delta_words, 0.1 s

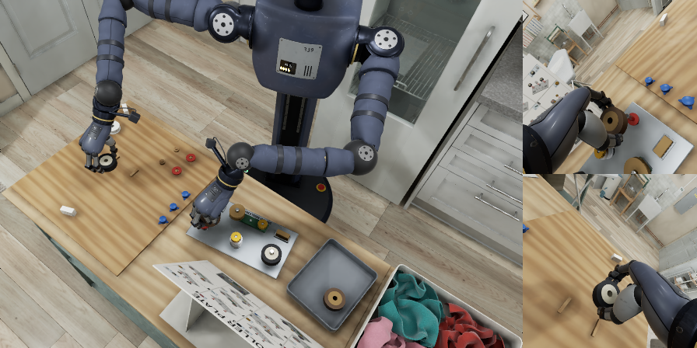R -431 994 730, 0 100 0, -48 0 -88, 49, tips 15 14 124, 23 78 125, 6 77 125, -10 41 59, -21 40 53. L -100 969 536, 0 100 0, 74 0 67, 48, tips 15 -12 124, 23 -75 125, 6 -75 125, -10 -40 60, -21 -40 54. Base. Camera 1075, 4 82 58, 100 -5 0

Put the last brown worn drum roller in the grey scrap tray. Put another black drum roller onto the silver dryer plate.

R right 47 up 5 near 28 ccw 1 close 15t501518497i499490498m499491497r500500498l500501499 L right 44 up 2 near 23 ccw 1 close 14t501481497i499510498m500510497r500499497l500499498
